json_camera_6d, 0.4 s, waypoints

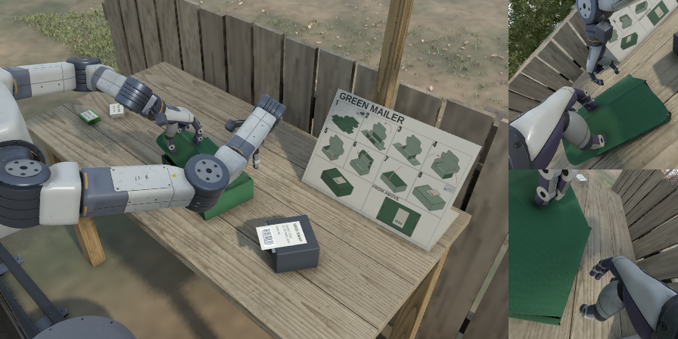R -11 -32 1394, 3 84 54, -40 -48 78, 59, tips 15 10 124, 24 84 126, 7 84 125, -10 40 66, -21 39 59. L -193 -71 1307, 5 75 66, -81 41 -42, 56, tips 14 -11 124, 23 -82 125, 6 -83 125, -10 -40 66, -21 -39 60. Base. Camera 956, -1 -77 -64
{"right": {"position": [-0.011, -0.032, 1.394], "rotation": [-0.917, 0.239, -0.321, -0.399, -0.483, 0.780], "gripper": 0.059, "thumb": [0.015, 0.010, 0.124], "index": [0.024, 0.084, 0.126], "middle": [0.007, 0.084, 0.125], "ring": [-0.010, 0.040, 0.066], "little": [-0.021, 0.039, 0.059]}, "left": {"position": [-0.193, -0.071, 1.307], "rotation": [0.584, 0.515, -0.628, -0.811, 0.413, -0.415], "gripper": 0.056, "thumb": [0.014, -0.011, 0.124], "index": [0.023, -0.082, 0.125], "middle": [0.006, -0.083, 0.125], "ring": [-0.010, -0.040, 0.066], "little": [-0.021, -0.039, 0.060]}, "base": [0.000, 0.000, 0.000]}

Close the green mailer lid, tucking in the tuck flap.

{"right": {"position": [-0.056, -0.019, 1.436], "rotation": [-0.876, 0.312, -0.369, -0.482, -0.517, 0.708], "gripper": 0.060, "thumb": [0.015, 0.009, 0.124], "index": [0.024, 0.084, 0.126], "middle": [0.007, 0.084, 0.125], "ring": [-0.010, 0.040, 0.066], "little": [-0.022, 0.039, 0.059]}, "left": {"position": [-0.193, -0.070, 1.308], "rotation": [0.583, 0.515, -0.628, -0.811, 0.413, -0.414], "gripper": 0.056, "thumb": [0.014, -0.011, 0.125], "index": [0.023, -0.083, 0.125], "middle": [0.006, -0.083, 0.125], "ring": [-0.010, -0.041, 0.065], "little": [-0.021, -0.039, 0.060]}, "base": [0.000, 0.000, 0.000]}
